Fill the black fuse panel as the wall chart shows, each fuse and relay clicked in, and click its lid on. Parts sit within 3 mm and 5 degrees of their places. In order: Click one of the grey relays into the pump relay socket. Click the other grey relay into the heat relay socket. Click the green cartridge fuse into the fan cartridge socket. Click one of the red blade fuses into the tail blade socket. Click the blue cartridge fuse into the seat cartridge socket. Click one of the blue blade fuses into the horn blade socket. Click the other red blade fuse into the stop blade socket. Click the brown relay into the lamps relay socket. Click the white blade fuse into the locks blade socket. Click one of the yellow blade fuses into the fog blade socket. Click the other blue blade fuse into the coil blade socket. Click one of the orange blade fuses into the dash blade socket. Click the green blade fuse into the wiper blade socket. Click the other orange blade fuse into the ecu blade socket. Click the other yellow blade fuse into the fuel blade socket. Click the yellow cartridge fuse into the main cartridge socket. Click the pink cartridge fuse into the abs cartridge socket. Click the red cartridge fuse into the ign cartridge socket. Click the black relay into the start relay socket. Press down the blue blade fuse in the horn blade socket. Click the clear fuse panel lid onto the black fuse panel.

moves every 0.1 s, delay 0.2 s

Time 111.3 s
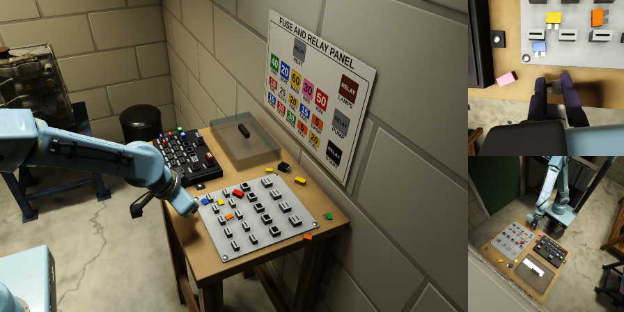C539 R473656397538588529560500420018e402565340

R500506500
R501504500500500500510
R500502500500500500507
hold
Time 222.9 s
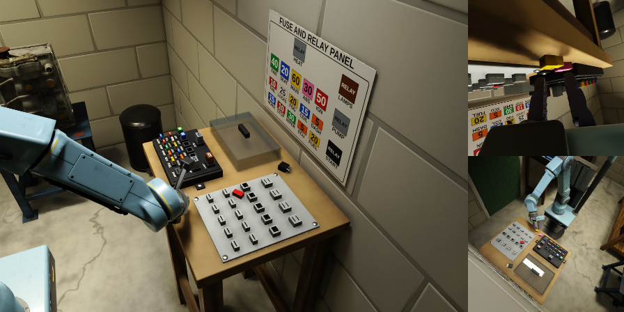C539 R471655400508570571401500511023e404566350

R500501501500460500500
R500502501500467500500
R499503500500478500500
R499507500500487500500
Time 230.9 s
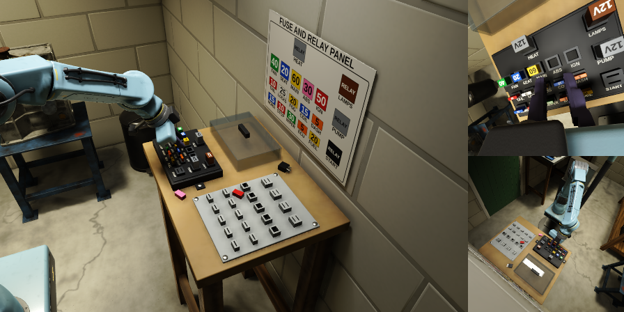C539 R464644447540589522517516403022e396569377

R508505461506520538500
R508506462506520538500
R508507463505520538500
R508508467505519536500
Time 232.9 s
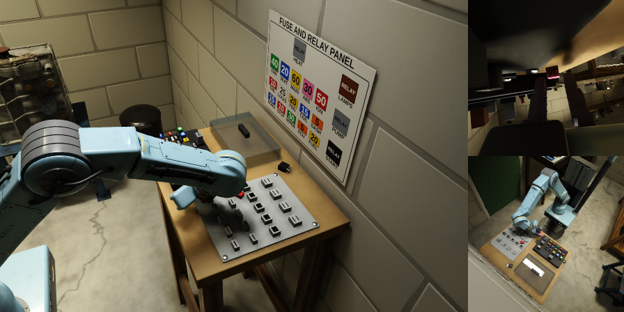C539 R469658412446570546436501424022e431586357

R499504500
R499502498
hold
R499501498
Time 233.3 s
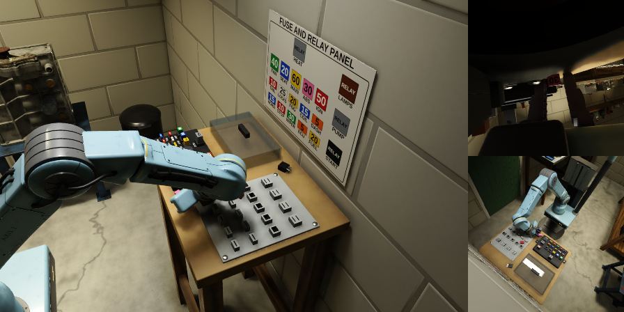C539 R469660412446570546436501424022e432587357

R499501498500500500479
hold
hold
hold
hold
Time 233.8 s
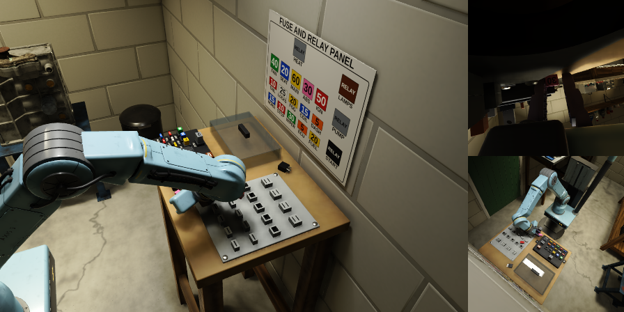C539 R469660412446570547435501424017e432587356

hold
hold
hold
R500489501
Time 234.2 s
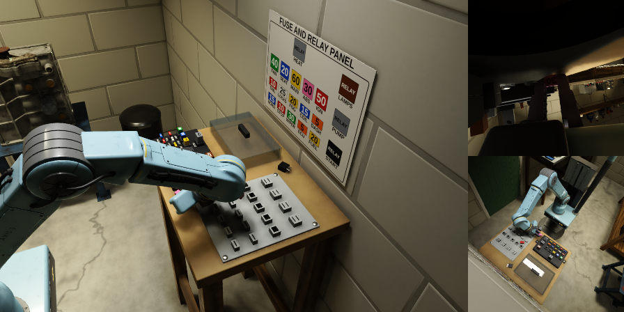C539 R469660412446570546435500424014e432587356

R500476502500499498500
R500469505499494490500
R500470510497489480500
R499473519495485471500
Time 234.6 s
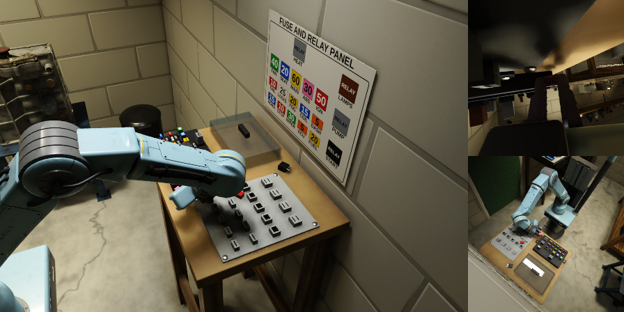C539 R469655412446571546436501423014e430585356

R500477527495482465500
R500483532495481463500
R500486533495481463500
R500489535494480462500
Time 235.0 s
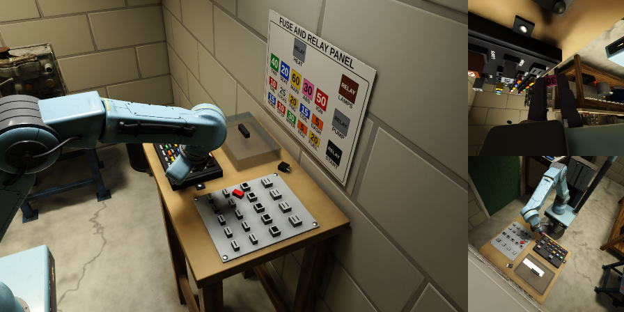C539 R469644420470590532458518411014e418576362

R501491536494480461500
R501494535495480462500
R500496534495480462500
R500500530495482465500
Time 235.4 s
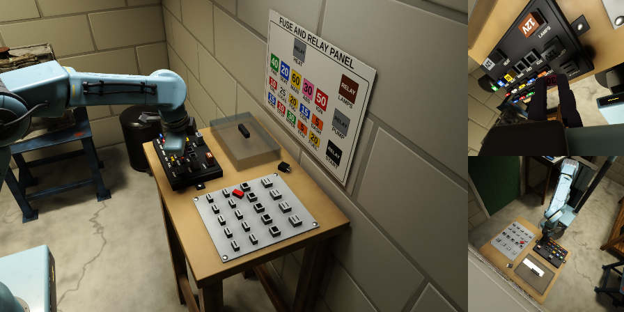C539 R469639432510597522493523403014e403569369

R499503526496484468500
R500509518497488476500
R499513509498492486500
R500511502
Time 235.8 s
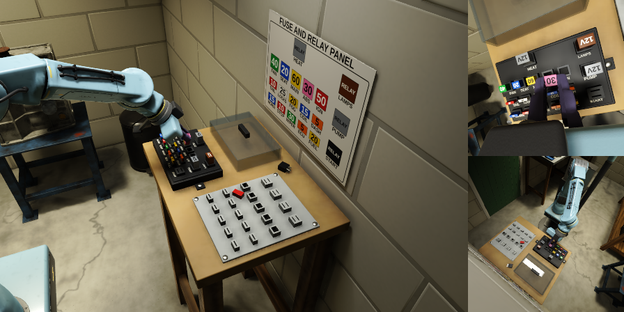C539 R469638446552582524530509405014e392567377

R500505500500499498500
hold
hold
R500504499
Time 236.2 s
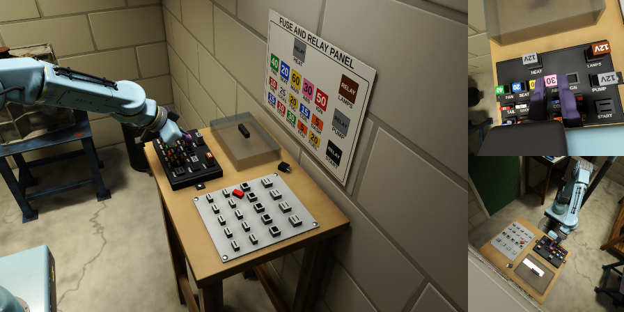C539 R469642450564571528540500408014e389568381

R500508500
R500509500
R500507500
R500506500
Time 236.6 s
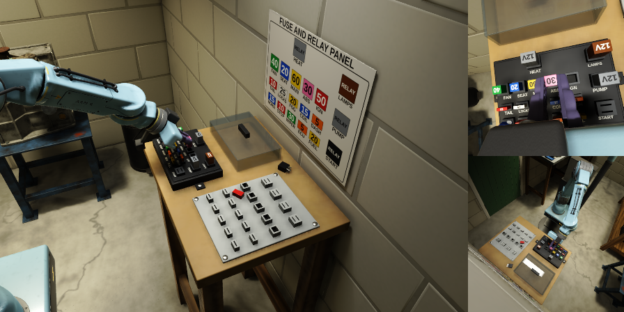C539 R469644450564571528540500408014e389568382

R500506500
R500507500
R500508500
R500510500
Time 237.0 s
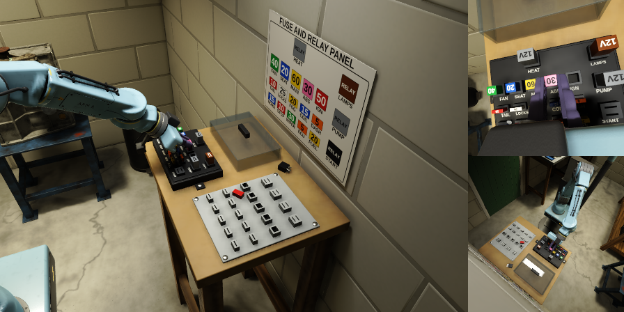C539 R469647450564571528540500408014e389569384

R500510500500500501500
R500513500499500502500
R501515500
R501517500499501503500
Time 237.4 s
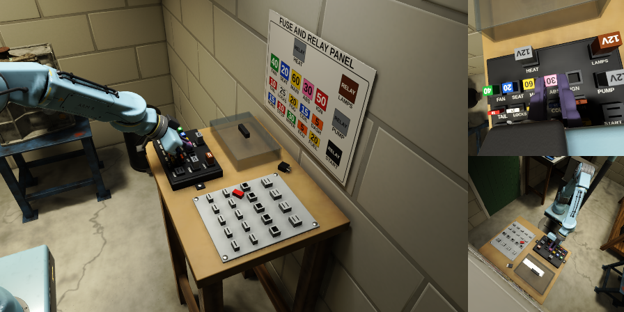C539 R469648450565570529540501408014e389569385

R500517500499501503500
hold
R500517500498500503500
R500512500
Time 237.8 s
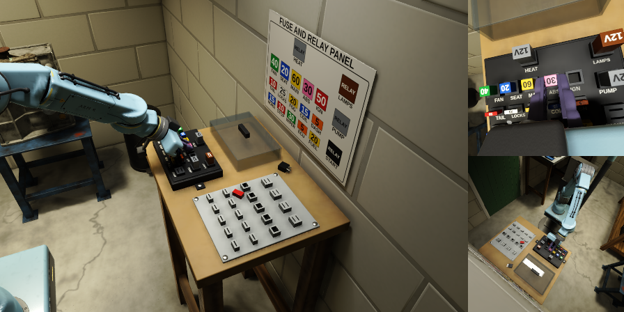C539 R469649450565571529540501408014e389570386

R500508500499500502500
R500504500
R500501500499500501500
hold
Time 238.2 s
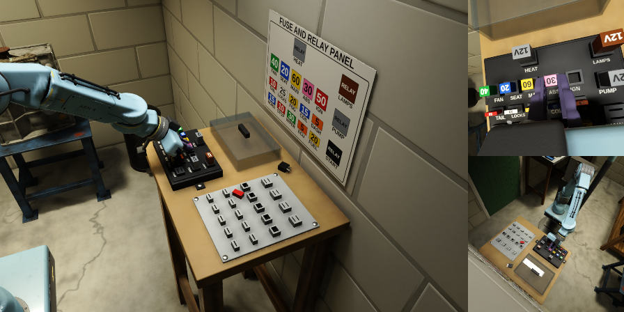C539 R469649450565571529540501408014e389570386

R500500500500500500500
hold
hold
R500500500500500500510
R500500500500500500505
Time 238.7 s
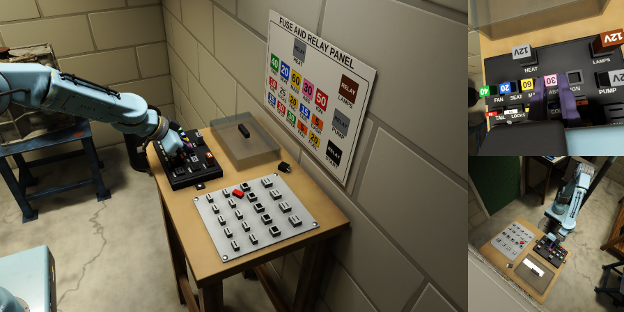C539 R469649450564571528540500408014e389570385

hold
hold
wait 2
R496490499
R494480496500502501500
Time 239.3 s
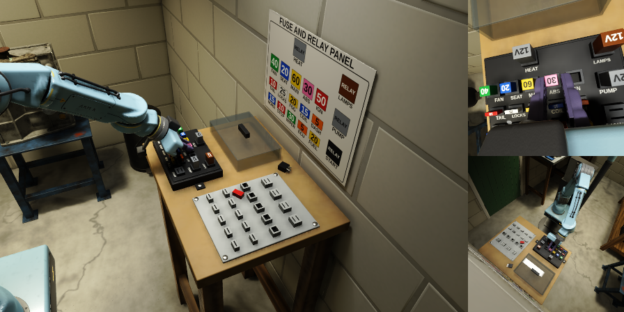C539 R469649450564571529540500408019e389570385

R501478489501509507500
R513485482501517514500
R527491472501522520500
R536496467502524522500
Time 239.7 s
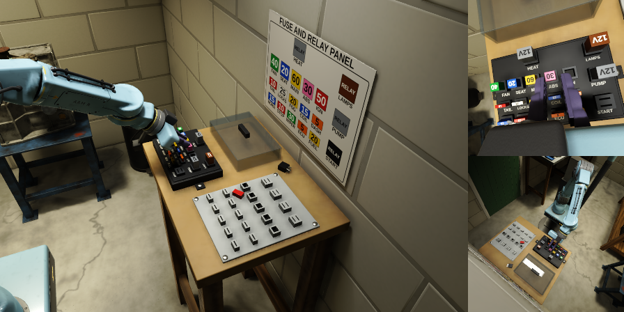C539 R468643448563573525535502406019e389567381

R542501464502525523500
R542504464502525522500e545521498
R542507465502525522500
R542511465502525522500
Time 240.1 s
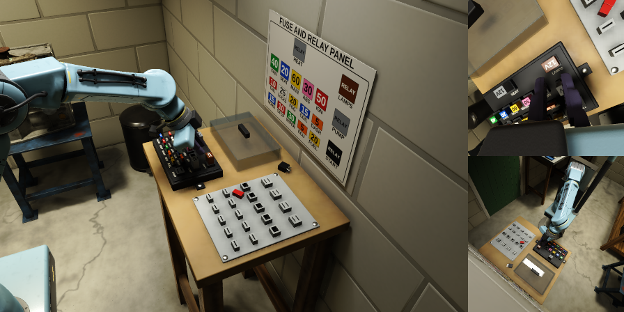C539 R482640434543590509498510401019e402572378

R537515470501524520500
R530518475501522518500
R519519484501516514500
R509518492501509508500
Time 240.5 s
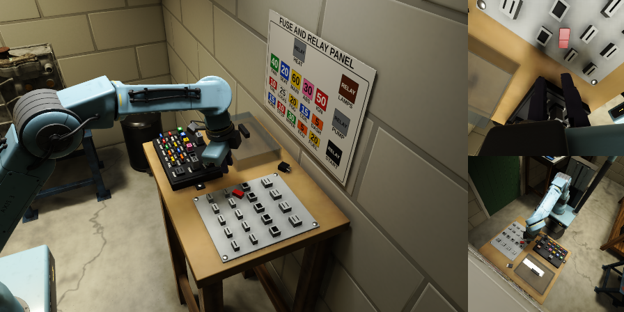C539 R500645420514599501460506409019e423585378

R502510498500504503500
hold
hold
hold
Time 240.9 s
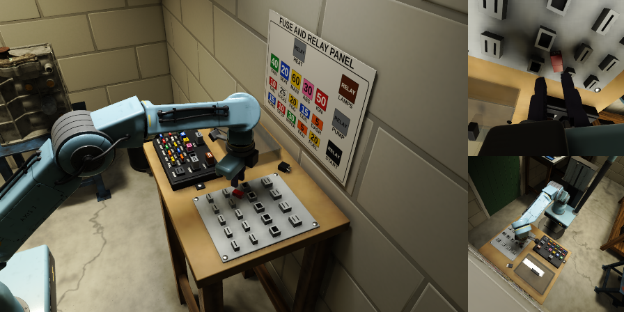C539 R505651415500600501445501417019e433594378

R497507497
R495514494
R496515495
R499512498
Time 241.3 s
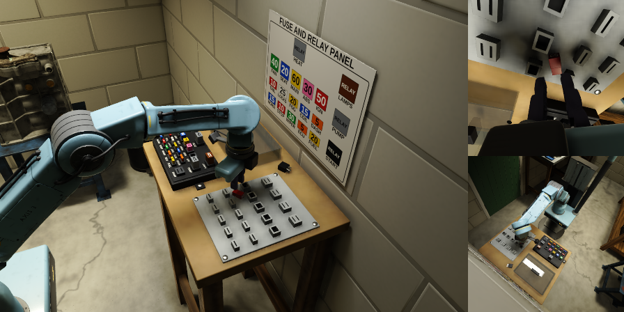C539 R504654414500600501445500417019e432594378

R500508500
R500505500
hold
hold
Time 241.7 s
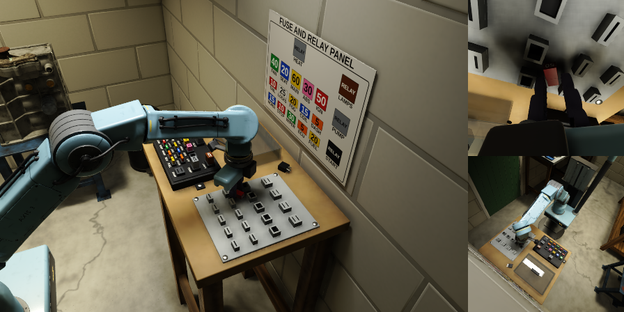C539 R504658413500600501444500417019e432593377

R500500500500500500481
hold
hold
hold
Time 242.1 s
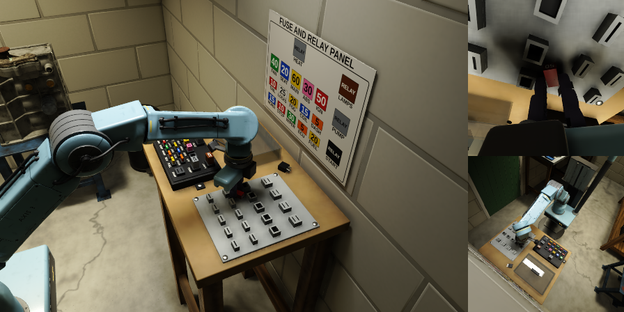C539 R504658413500600501444500417015e432593377

hold
hold
hold
R500497500
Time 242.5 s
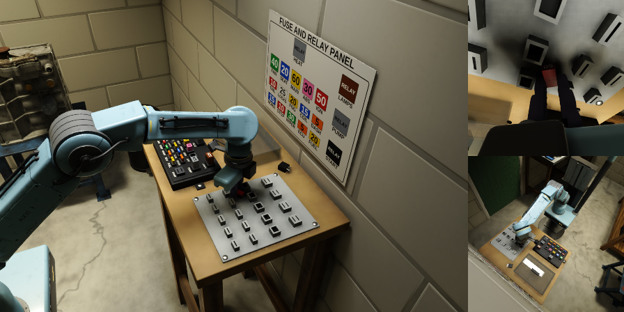C539 R504658413500600501444500417014e432593377

R500495500
hold
hold
hold
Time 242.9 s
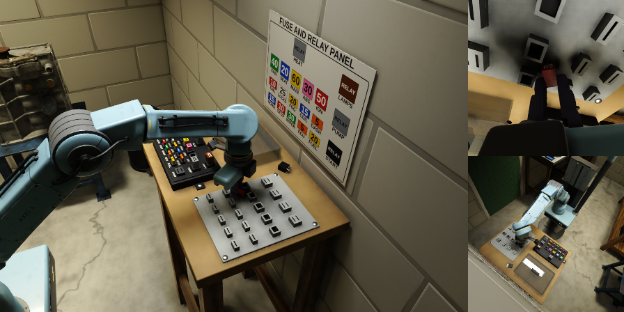C539 R504657413500600501445500417014e432593377

R500492500
R497485499500501500500
R482485497500505500500
R464490494500510500500
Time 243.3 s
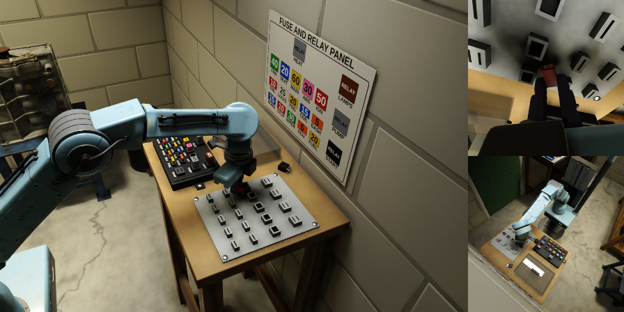C539 R504655413500600501444500417014e432593377

R451494492500512500500
R446499491500512500500
R444505491500512500500
R445509491500512501500
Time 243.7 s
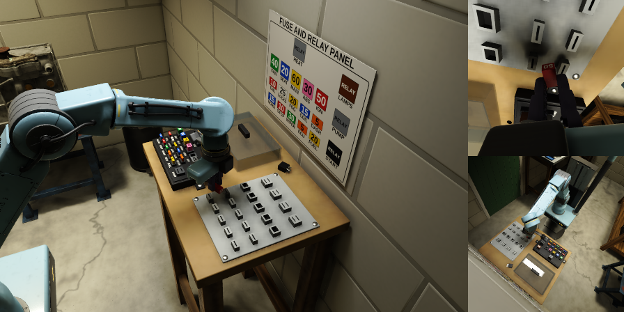C539 R487652411500600501433501426014e420581374

R458514493500510501500
R476516496500507501500
R491515498
R497510499
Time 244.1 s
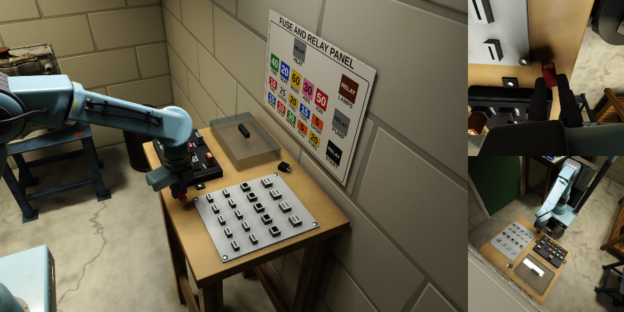C539 R467656408500600501422501437014e404570370

R500506500
R500504500499500500510
R500502500499500500506
R500501500500500500500
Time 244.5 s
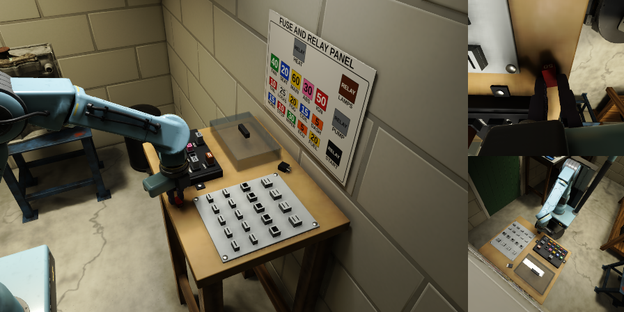C539 R466660407499600501421500439014e404570371

hold
hold
hold
R502500500507500505500
R503501500514500511503
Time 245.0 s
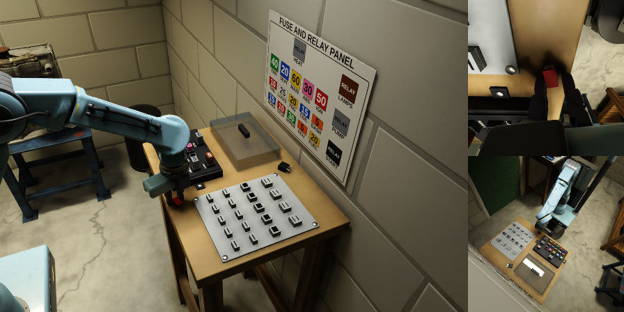C539 R466660407500600501421500439020e404570371

R504501498520500516500
R503500498524500518500e529510471
R503500496525500519500
R503499497525500519500
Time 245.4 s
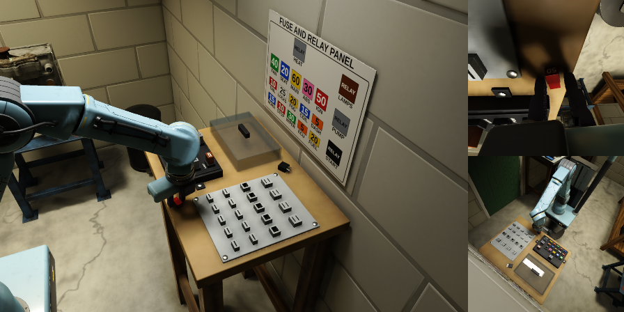C539 R467661407486597518421500439023e410572366

R502499498522500517500
R502499497517500513500
R501500499510500508500
R500503500
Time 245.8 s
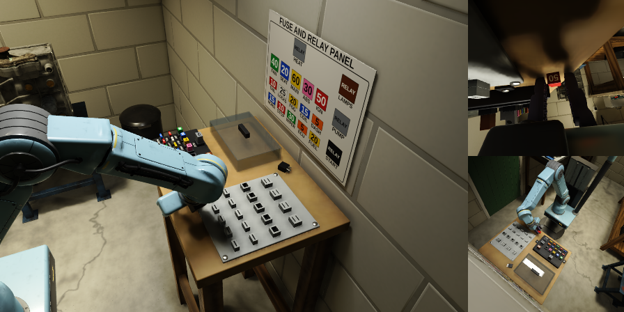C539 R468660406462578550421501439023e423578354

R499503500
R498502498500500500477
hold
hold
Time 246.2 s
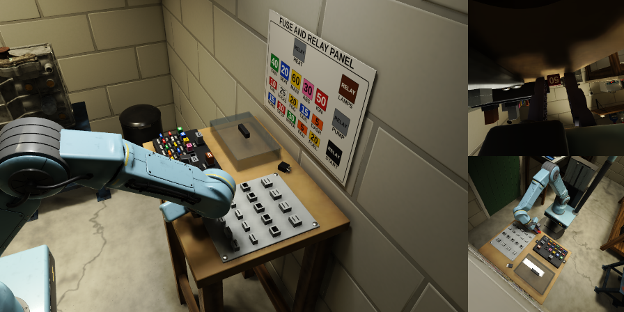C539 R468660405457570557421501439023e426581351

hold
hold
hold
hold
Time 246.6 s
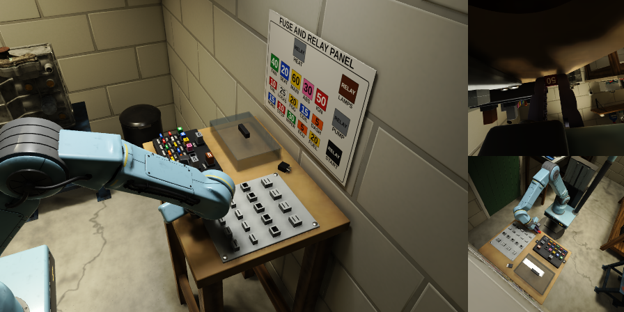C539 R468660405457570557421500439015e426581351

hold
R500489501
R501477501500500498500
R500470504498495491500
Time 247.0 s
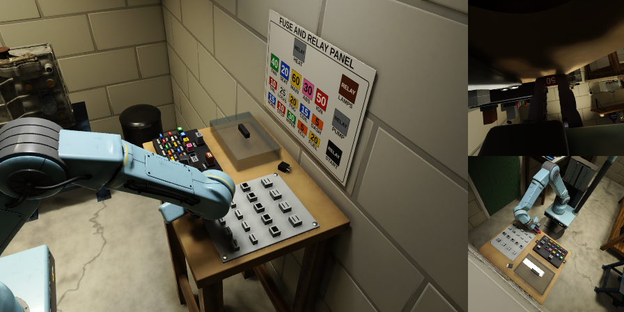C539 R468660405456570557421500439014e426581351

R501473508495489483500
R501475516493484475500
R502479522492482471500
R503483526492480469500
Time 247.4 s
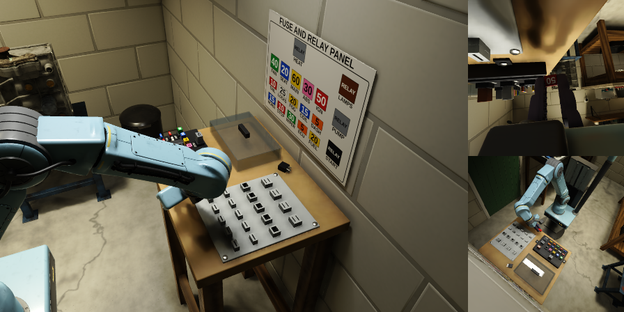C539 R468649407462577551427508433015e419575353

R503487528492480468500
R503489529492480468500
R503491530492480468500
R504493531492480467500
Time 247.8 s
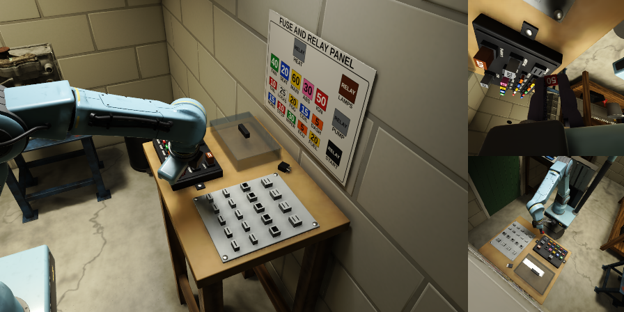C539 R469642417489594533458526413015e408570360

R504495530492480467500
R504496530492480467500
R503498529492480468500
R503502525492482470500
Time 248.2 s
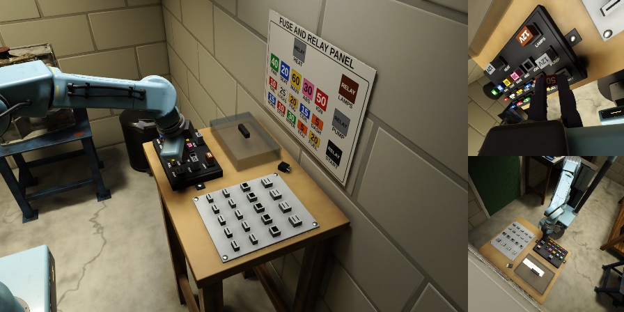C539 R471639430527593524499525403014e399567367

R502505520493484473500
R501510513495488481500
R500513506498493489500
R501510501
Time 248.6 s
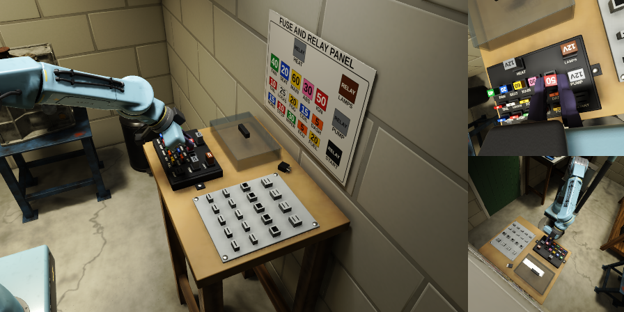C539 R472639441559577526533506406014e391566374

hold
R500501499499500500500
R500501499
R500500500500500500500
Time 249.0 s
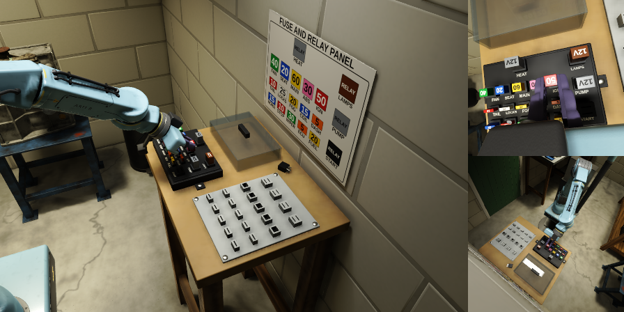C539 R472642443564571529540501408014e389567378

hold
R500503500
R500507499
R500509499
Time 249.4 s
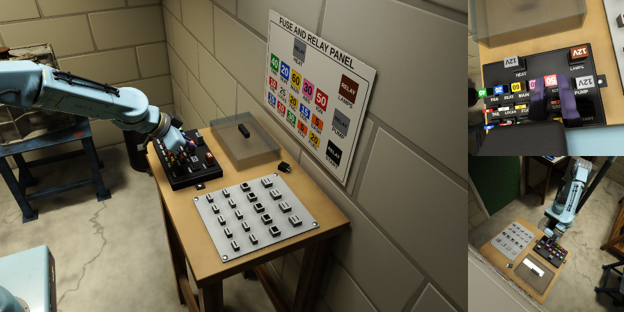C539 R472643443564571528540501408014e389567378

R500508500
R500507500
R500506500
R500506500
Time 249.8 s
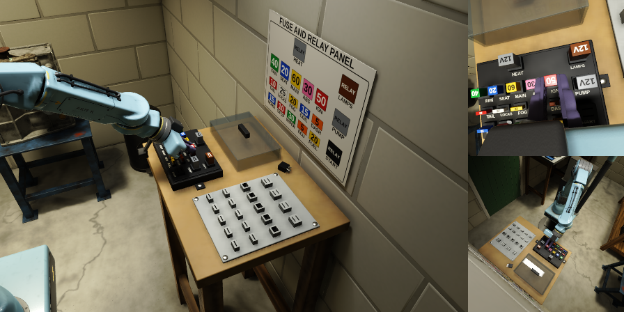C539 R472646443564571528540501408014e389567380

R500507500
R500509500e503502503
R500511500
R500512500
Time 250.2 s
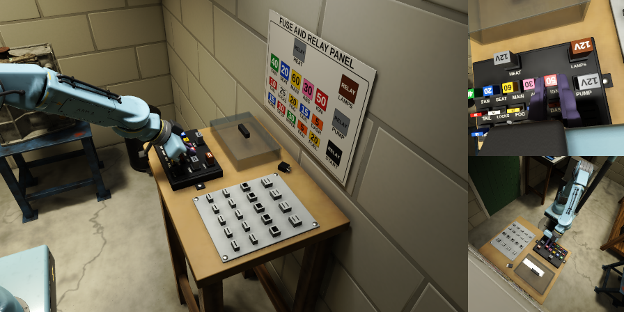C539 R472648443564571528540501408014e389568382

R500515501499500502500
R500515501499500503500
R500516501499500503500
R500517501498500503500
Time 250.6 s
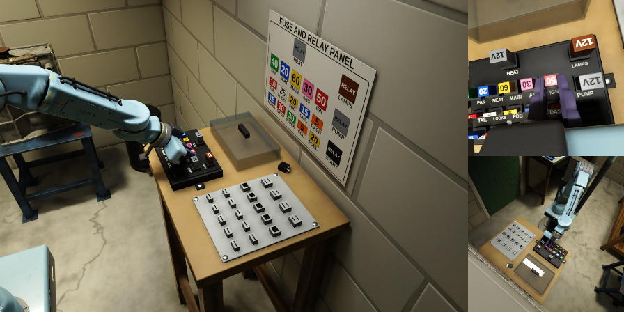C539 R472650443565571529540501408014e389568383

hold
R500513501
R500508500499500502500
R500504500500500501500
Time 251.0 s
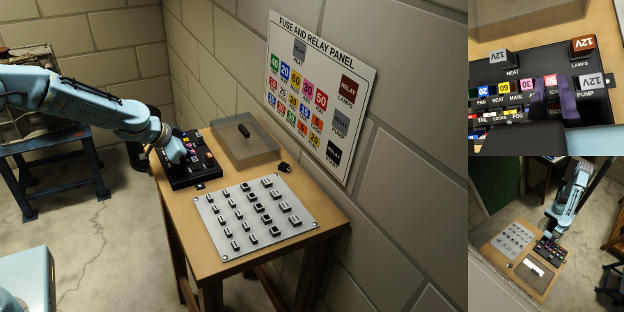C539 R472650443565571529540501408014e390569383

R500501500
R500500501
R500500501500500500500
hold
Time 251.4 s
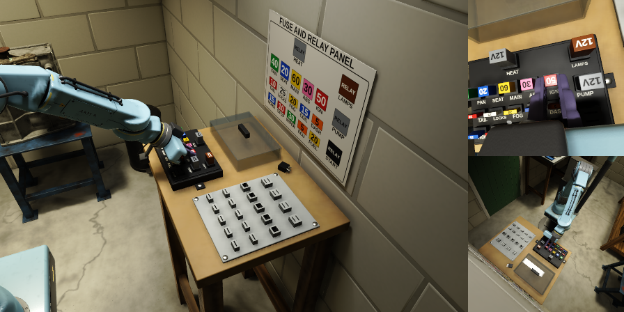C539 R472650443564571528540501408014e390568382

hold
R500500500500500500510
R500500500500500500505
hold
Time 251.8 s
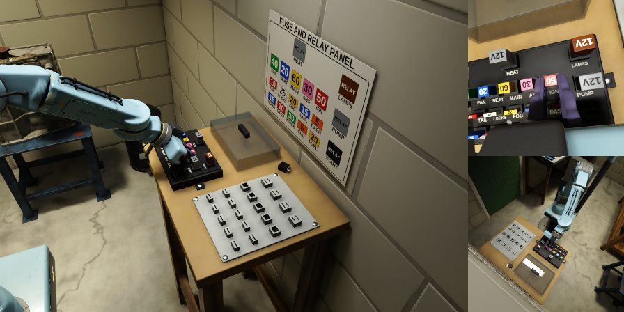C539 R472650443564571528540501408014e390568382

R500500500
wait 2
R496490499
R493479498501501501500
R499474496507509505500
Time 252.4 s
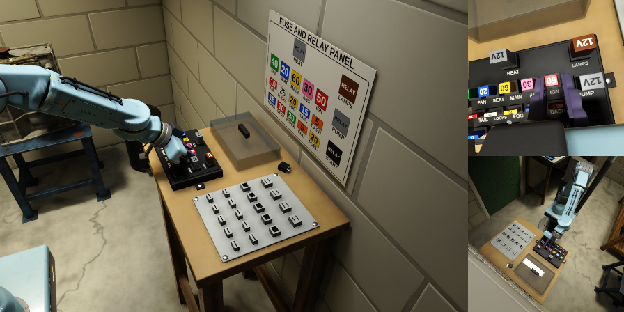C539 R472650443564571528540501408019e390568382

R509476496514518511522
R522480496520524515500
R532484495524528517500
R539490494525530519500
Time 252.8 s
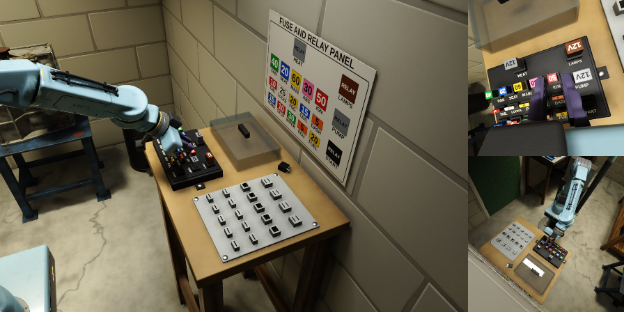C539 R472640442562573527527513405020e390566376

R541493494525530519500
R542496494524530518500
R543498495524530518500
R544500495524529518500
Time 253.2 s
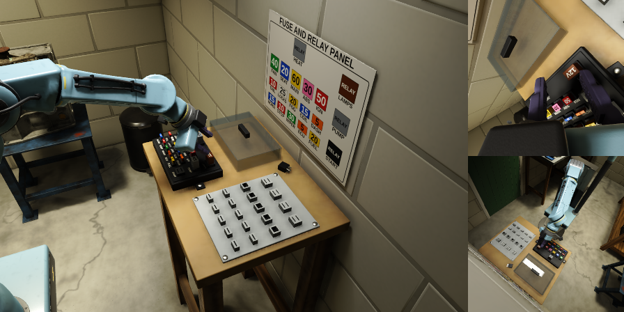C539 R488635439554579530477548415041e401570374

R545502494524529518500
R545503495525530518500
R545505495525530517500
R544508495524529517500
